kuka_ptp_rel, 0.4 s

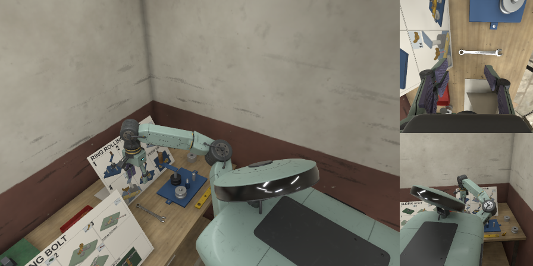R joints 50 119 -72 89 -61 106 -53, 704 20 1043, 1 0 -100, -98 -20 -1, 67. Torso joints 571. Base. Camera -46 448 1843, 55 -61 -57, -74 -67 0

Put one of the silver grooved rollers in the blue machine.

PTP_REL {A1 12.62, A2 -3.40, A3 4.01, A4 3.86, A5 -1.73, A6 2.32, A7 -8.12}
